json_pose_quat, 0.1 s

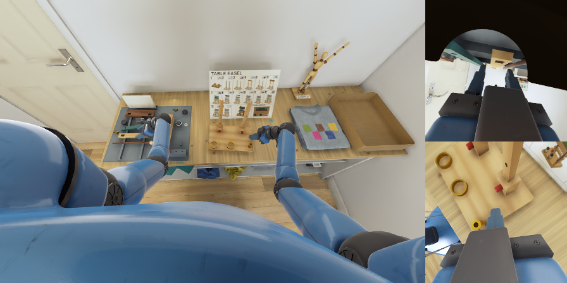R 601 -116 794, 15 60 -79, 97 -24 0, 0. L 483 553 799, -19 80 -57, -97 -24 0, 45. Base. Camera 94 14 1593, 47 10 -88, 21 -98 0
{"right": {"position": [0.601, -0.116, 0.794], "rotation": [0.201, -0.744, -0.583, -0.257], "gripper": 0.000}, "left": {"position": [0.483, 0.553, 0.799], "rotation": [0.287, -0.697, 0.548, 0.363], "gripper": 0.045}, "base": [0.000, 0.000, 0.000]}

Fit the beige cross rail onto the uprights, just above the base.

{"left": {"position": [0.484, 0.552, 0.786], "rotation": [0.285, -0.697, 0.549, 0.362]}}
